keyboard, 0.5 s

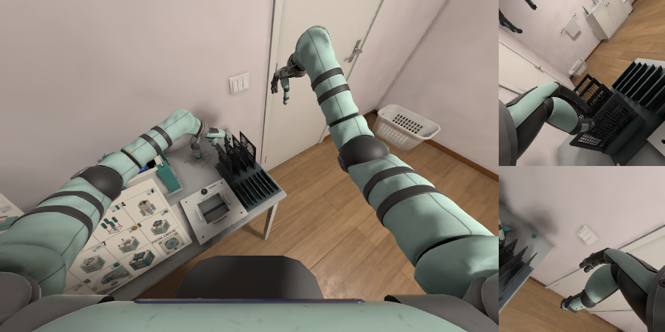R 107 332 567, 1 100 0, -40 0 92, 64, tips 13 1 104, 18 77 106, 4 78 105. L -112 526 500, 9 99 4, -88 10 -47, 17, tips 13 -25 104, 18 -54 105, 4 -54 105. Base. Head 0 52. Camera 706, 0 79 61, 100 0 0

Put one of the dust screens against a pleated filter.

L> f27 w1
